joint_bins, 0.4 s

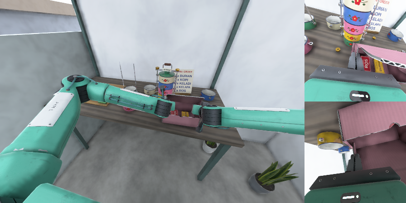R joints 103 39 -113 119 -151 71 102, 666 -148 135, 86 -1 -51, 3 100 3, 2. L joints 96 27 -103 113 31 -80 100, 667 58 135, 85 1 -52, 3 -100 3, 2. Torso joints 491. Base. Camera 140 20 536, 78 19 -60, 23 -97 0

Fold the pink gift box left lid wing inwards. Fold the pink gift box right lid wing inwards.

127 128 127 129 124 130 130 0 128 128 127 128 126 127 129 0 128 128 128 128
